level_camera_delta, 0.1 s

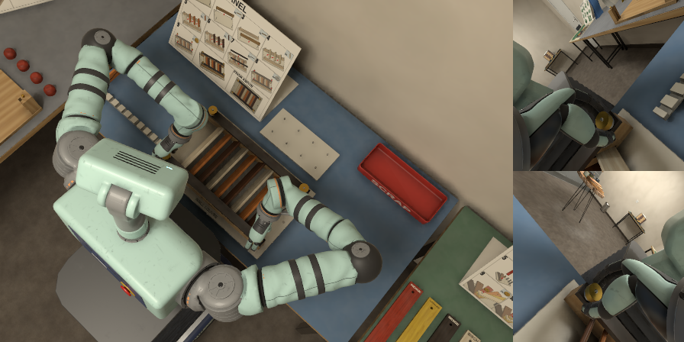R 75 1398 270, -1 100 0, -59 0 -81, 38, tips 13 14 104, 20 64 105, 5 65 105. L -194 1398 512, 0 100 0, 76 0 65, 38, tips 13 -15 104, 19 -65 105, 5 -65 105. Base. Camera 2305, 5 95 32, 100 -5 0

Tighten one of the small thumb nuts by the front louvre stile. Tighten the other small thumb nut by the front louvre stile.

R499499500500445499499t500500500i500500500m500500500 L499500500500446500501t500500500i500499500m500500500 B500500500
